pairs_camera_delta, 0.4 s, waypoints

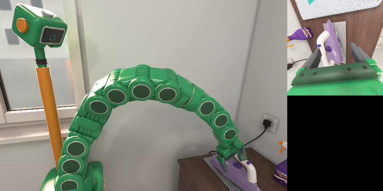R 411 305 701, 43 82 38, -85 51 -13, 94. Camera 674, 0 -96 -29

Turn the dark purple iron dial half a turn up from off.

position x=+4 y=+5 z=+4 rotation rx=+0.5 ry=+0.7 rz=-0.5
